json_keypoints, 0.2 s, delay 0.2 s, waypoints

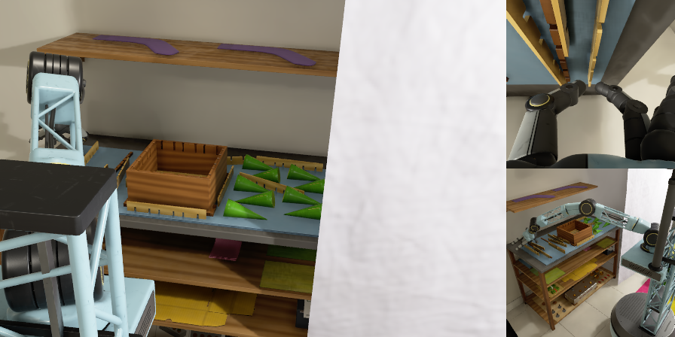R 1037 425 71, 59 7 -81, -1 100 8, 14, tips 0 -20 176, 30 125 157, 0 18 178, -30 125 157. Base. Camera -562 -349 781, 90 7 -43, 10 -99 4
{"arm": {"points": [966.4, 416.3, 167.6, 1036.9, 407.5, 69.4, 1036.7, 441.6, 72.2], "thumb": [0.0, -19.9, 175.5], "index": [30.3, 124.9, 156.7], "middle": [0.0, 17.6, 177.9], "ring": [-30.3, 124.9, 156.7]}, "base": [0.0, 0.0, 0.000]}

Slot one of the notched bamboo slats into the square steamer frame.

{"arm": {"points": [961.5, 418.7, 138.0, 1032.5, 410.0, 40.1, 1032.2, 444.3, 42.9], "thumb": [0.0, -20.6, 175.7], "index": [30.3, 124.8, 157.1], "middle": [0.0, 17.6, 178.2], "ring": [-30.3, 124.8, 157.1]}}
